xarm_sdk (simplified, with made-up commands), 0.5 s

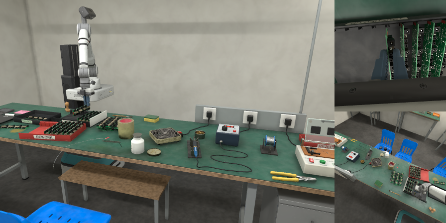R 300 -405 105, 0 -1 -100, 100 2 0, 8. Base. Camera 1383 -1791 569, -31 90 -30, 95 32 0
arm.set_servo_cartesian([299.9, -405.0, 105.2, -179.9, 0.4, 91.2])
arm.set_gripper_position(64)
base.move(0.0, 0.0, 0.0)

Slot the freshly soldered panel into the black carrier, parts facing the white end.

arm.set_servo_cartesian([300.2, -405.2, 71.5, -180.2, 0.8, 91.2])
arm.set_gripper_position(3)
